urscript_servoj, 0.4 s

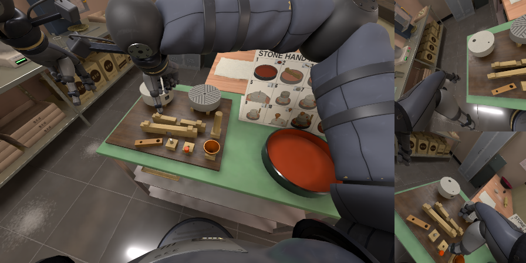R joints 111 11 -86 105 -102 97 -84, 462 53 266, -3 0 -100, 100 -7 -3, 72, tips 15 3 124, 24 88 125, 6 92 125, -10 40 66, -21 39 60. L joints 112 58 -87 106 -92 96 -123, 500 271 277, -26 -5 -97, -95 -16 26, 96, tips 15 12 123, 23 -106 124, 6 -106 125, -10 -40 66, -21 -39 60. Torso joints 624. Base. Head -7 52. Camera 124 -9 528, 62 -7 -78, -12 -99 0
servoj([1.9452, 0.1835, -1.5009, 1.8296, -1.7876, 1.6929, -1.4579]) # right
rq_move(63) # right
set_thumb([0.015, 0.003, 0.124]) # right
set_index([0.024, 0.088, 0.125]) # right
set_middle([0.006, 0.092, 0.125]) # right
set_ring([-0.010, 0.040, 0.066]) # right
set_little([-0.021, 0.039, 0.060]) # right
servoj([1.9475, 1.0111, -1.5177, 1.8508, -1.5996, 1.6682, -2.1451]) # left
rq_move(0) # left
set_thumb([0.015, 0.012, 0.123]) # left
set_index([0.023, -0.106, 0.124]) # left
set_middle([0.006, -0.106, 0.125]) # left
set_ring([-0.010, -0.040, 0.066]) # left
set_little([-0.021, -0.039, 0.060]) # left
set_torso([0.624])
set_base([0.000, 0.000, 0.0000])
set_head([-0.1198, 0.9018])

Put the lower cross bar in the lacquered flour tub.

servoj([1.7907, 0.1816, -1.6363, 1.6917, -1.8945, 1.6079, -1.4168]) # right
rq_move(153) # right
set_thumb([0.015, 0.021, 0.124]) # right
set_index([0.024, 0.075, 0.125]) # right
set_middle([0.006, 0.072, 0.125]) # right
set_middle([0.005, -0.106, 0.125]) # left
set_base([0.000, 0.000, -0.0002])
